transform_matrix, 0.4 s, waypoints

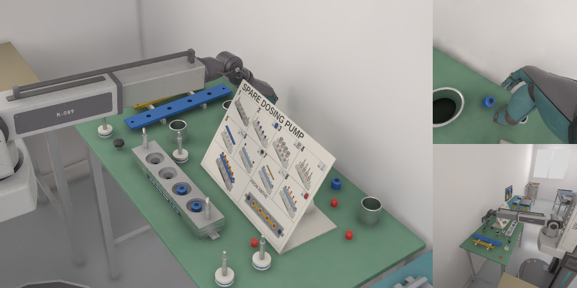R 879 20 77, 0 -4 -100, 99 -10 1, 55, tips 15 12 122, 24 82 123, 6 83 123, -8 31 78, -18 32 70. Base. Camera -15 -1318 1220, 38 68 -63, 87 -49 -1
matrix: 0.100 0.995 0.002 0.879 0.994 -0.100 -0.038 0.020 -0.038 0.006 -0.999 0.077; gripper: 0.055; thumb: 0.015 0.012 0.122; index: 0.024 0.082 0.123; middle: 0.006 0.083 0.123; ring: -0.008 0.031 0.078; little: -0.018 0.032 0.070
base: 0.000 0.000 0.000

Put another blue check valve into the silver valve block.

matrix: 0.100 0.995 0.007 0.882 0.995 -0.100 0.000 0.025 0.000 0.007 -1.000 0.055; gripper: 0.056; index: 0.024 0.083 0.123; little: -0.018 0.033 0.070
